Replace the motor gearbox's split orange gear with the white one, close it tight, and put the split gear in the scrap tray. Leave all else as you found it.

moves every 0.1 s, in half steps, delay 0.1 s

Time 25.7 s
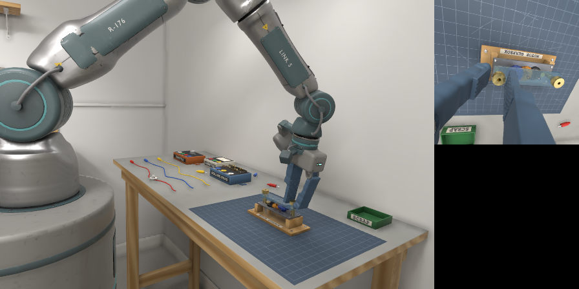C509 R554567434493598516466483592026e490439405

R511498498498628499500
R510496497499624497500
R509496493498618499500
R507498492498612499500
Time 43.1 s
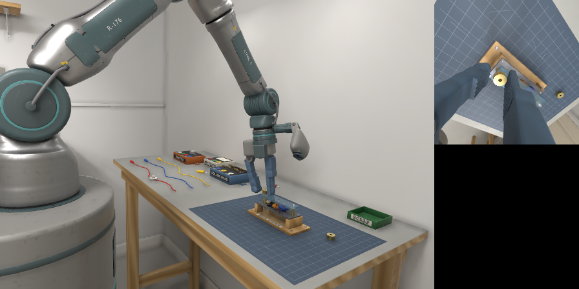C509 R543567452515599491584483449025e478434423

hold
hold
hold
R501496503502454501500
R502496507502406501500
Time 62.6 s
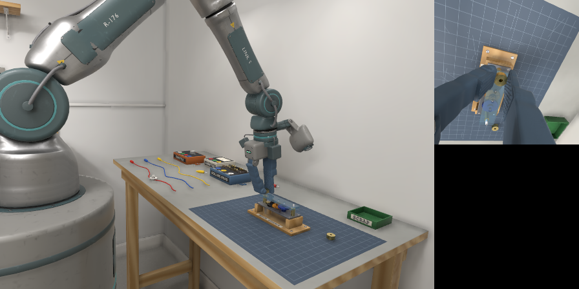C509 R542567455514599509583483554017e478432418

R490498505502388501500
R489498502503380499500
R489498502503374499500
R487498500503370499500
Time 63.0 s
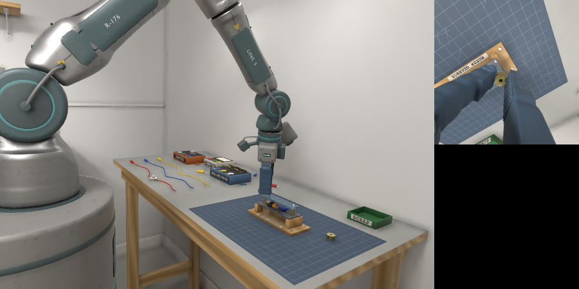C509 R541567456504599517524483596017e481433417

R488498498503370499500
R489498494502370501500
R492498493502372501500
R493498491502372501500
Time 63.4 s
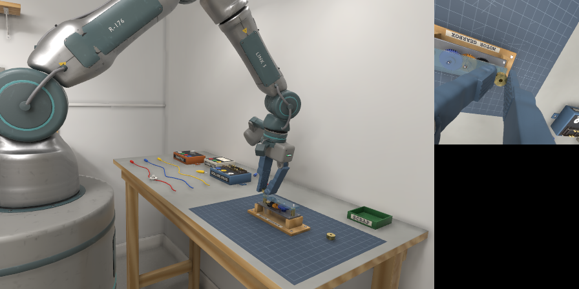C509 R538567455488599512432483571017e484437418

R495498490503370499500
R497498490503370499500
R500498489502370501500
R502498490502372501500
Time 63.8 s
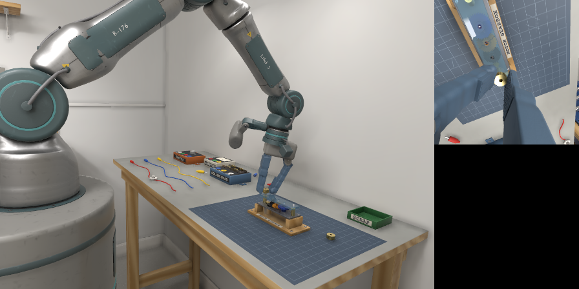C509 R538567453483599498402483491017e485440421

R504498491502372501500
R505498491502372501500
R507498494500370500500
R508498496500370500500
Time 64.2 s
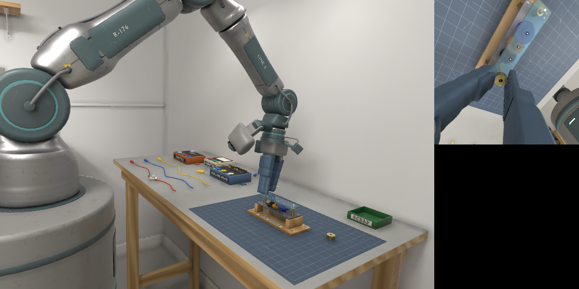C509 R539567451490599486445483418017e483440424

R507498498500398500510
R503498499500446500508
hold
hold
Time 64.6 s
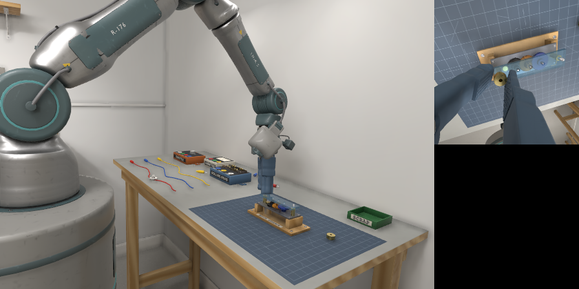C509 R541567450502598482509482402027e481438425

R494498498500528500500
R490498498500574500500
R485496499500612500500
R486496503500626500500
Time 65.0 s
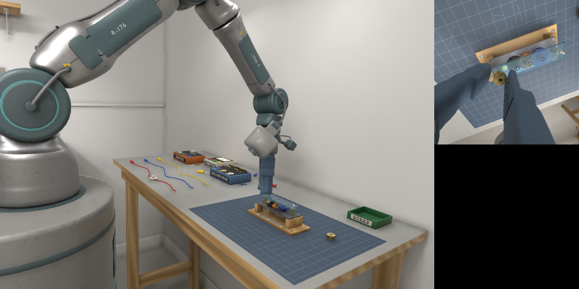C509 R540567450498598482489482402025e481439425

R485496505500628500500
R488498508500628500500
R491498512500628500500
R494498515500628500500
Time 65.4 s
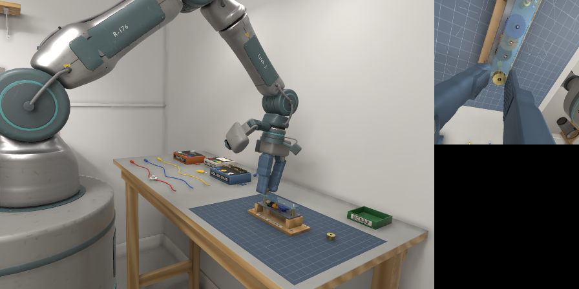C509 R537566451486599491417483447025e484440423

R497496514500628500500
R500496513500628500500
R504496512500628500500
R507498511500628500500
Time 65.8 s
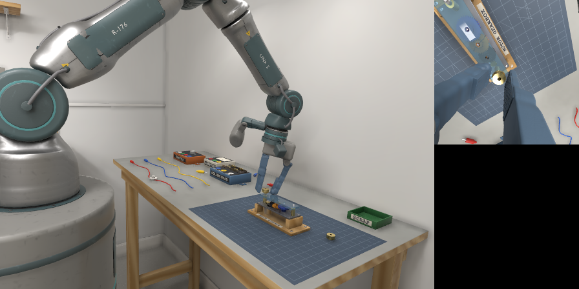C509 R537566454484599505407483532025e485438420

R509498510500628500500
R510498508500626500500
R511496504500626500500
R513498500498628499500
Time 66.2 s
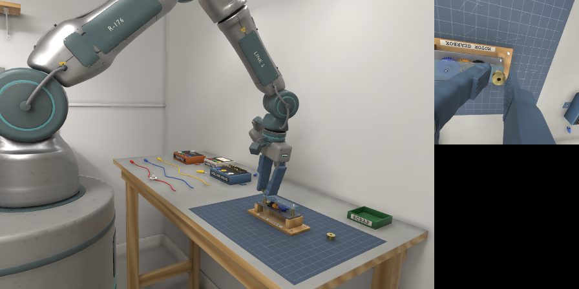C509 R539566456494598516466483593025e483435417

R512498496498624499500
R510498495499616497500
R509498493499608497500
R507496492498604499500
